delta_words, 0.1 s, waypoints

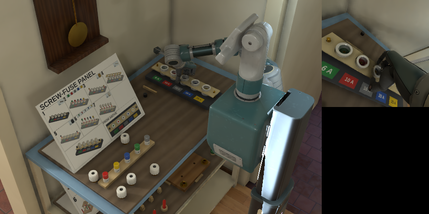R 105 1253 1579, 1 100 -2, 62 1 78, 32, tips 16 15 109, 16 78 109, 6 45 63, -11 43 56, -22 42 51. Base. Camera 1309, 0 67 74, 100 0 0

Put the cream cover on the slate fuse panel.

R right 0 tipaway 0 close 16t500505499i500495499m500499501r500500500l500500500 B500500500
